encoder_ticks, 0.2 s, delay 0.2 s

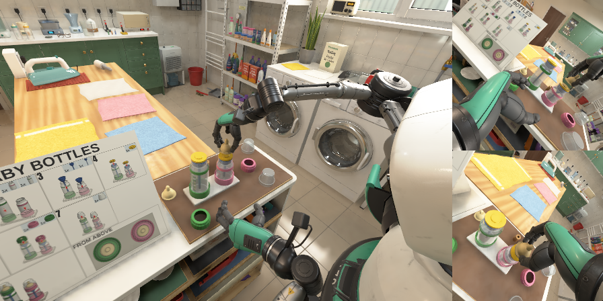R joints 127 63 -108 121 73 -69 61, 509 -199 1028, 1 1 -100, 100 0 1, 30, tips 15 24 124, 24 68 125, 6 70 126, -10 42 56, -22 42 51. L joints 41 23 -86 136 -37 -94 147, 365 -85 958, 60 -73 -34, -78 -63 0, 70, tips 15 -4 125, 24 -89 126, 6 -90 126, -10 -40 66, -21 -39 60. Torso joints 230. Base. Camera 198 234 1420, 46 -64 -61, -78 -62 6
3491,2770,815,3419,2877,1261,2742,30,15,24,124,24,68,125,6,70,126,-10,42,56,-22,42,51,2520,2308,1069,3597,1621,973,3722,70,15,-4,125,24,-89,126,6,-90,126,-10,-40,66,-21,-39,60,230,0,0,2048

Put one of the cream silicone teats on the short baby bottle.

3473,2775,807,3427,2853,1274,2753,16,16,39,120,23,62,124,6,61,123,-10,42,57,-22,42,51,2519,2307,1069,3597,1621,973,3722,71,15,-4,125,24,-89,126,6,-90,126,-10,-40,66,-21,-39,60,230,0,0,2048
